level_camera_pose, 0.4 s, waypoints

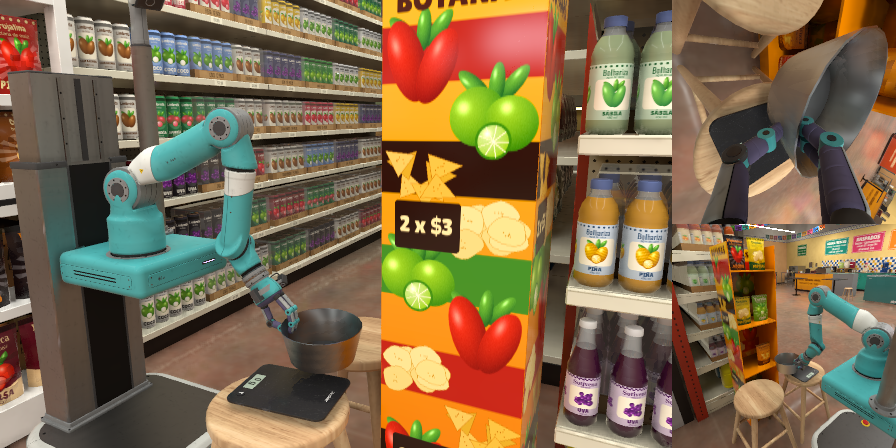R -113 461 1080, 54 81 -23, 74 -59 -33, 0, tips 0 -6 121, 10 5 122, -10 7 123. Camera 1020, 0 20 98, 100 1 0
R472615520554581477574441467000t500500500i500500500m500500500

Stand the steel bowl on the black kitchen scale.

R463619504551580469569441458000t500524485i500480489m500478487
